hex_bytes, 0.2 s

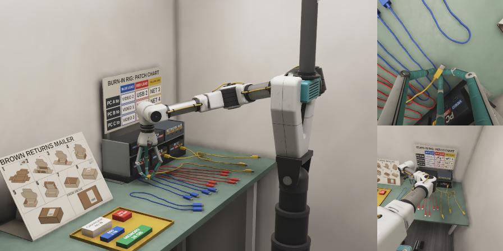R -180 741 2011, -2 100 1, -95 -2 32, 11, tips 0 -17 200, 8 6 199, -7 5 200. Base. Camera 781, 0 25 97, 100 0 0

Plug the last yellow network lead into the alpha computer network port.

8E37D2869800800800FFF8007A081E7D38258137D7831805800800800
